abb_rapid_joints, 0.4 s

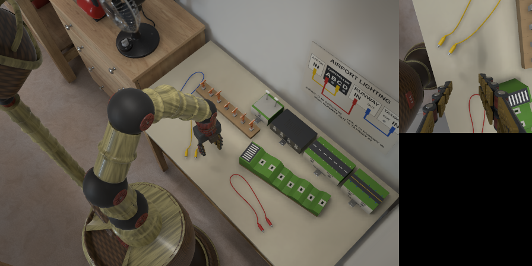R joints -13 -1 34 118 -2 30 110, 416 86 150, 1 -1 -100, 99 -10 1, 53. Torso joints 246. Base. Camera 59 -480 1571, 23 40 -89, 78 -62 -8
MoveAbsJ [-13.0,-1.5,34.0,117.6,-1.6,29.6,110.3], vmax, fine, tool0;
g_MoveTo 52.6;
Set_torso [245.7];
Set_base [0.0,0.0,0.0];

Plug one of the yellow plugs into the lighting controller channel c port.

MoveAbsJ [-20.8,1.2,38.8,118.2,0.0,21.6,152.8], vmax, fine, tool0;
g_MoveTo 23.8;
Set_base [0.2,-0.1,0.0];
